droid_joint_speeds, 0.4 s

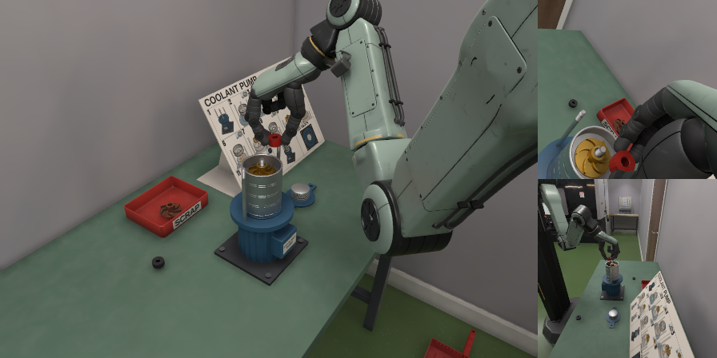R joints 41 17 114 37 -112 -50, 507 -214 297, 0 -1 -100, 87 49 -1, 19, tips 20 37 148, 30 75 150, 8 75 149, -14 52 68. Torso joints 755. Camera 85 327 678, 51 -63 -58, -77 -63 1

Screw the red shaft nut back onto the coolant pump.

[-0.12, -0.06, -0.02, 0.02, 0.04, -0.09, 0.96, 0.000, 0.000, 0.000, 0.000, 0.000, 0.000, 0.000, 0.000, 0.000, 0.000, 0.000, 0.000, 0.000]
